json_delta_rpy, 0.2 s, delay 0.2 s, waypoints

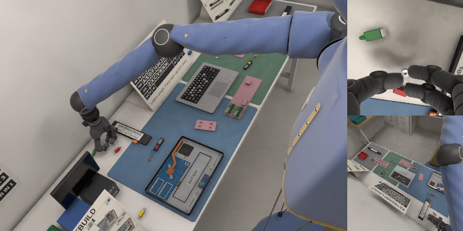R 977 -46 28, -5 -1 -100, -7 -100 1, 3, tips 0 -14 159, 15 13 160, -15 9 159. Base. Camera 207 581 1239, 33 -55 -77, -92 -35 -14

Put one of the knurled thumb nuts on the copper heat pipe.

{"arm": {"position": {"x": -112.8, "y": 21.6, "z": 42.2}, "rotation": {"roll": -0.1, "pitch": 0.0, "yaw": 21.3}, "grip": 0.00, "thumb": {"thumb_x": 0.0, "thumb_y": 2.3, "thumb_z": -1.4}, "index": {"index_x": 0.0, "index_y": -3.0, "index_z": -1.6}, "middle": {"middle_x": 0.0, "middle_y": 0.1, "middle_z": -0.1}}, "base": {"forward": 0.0, "left": 0.1, "turn_left": 0.0}}
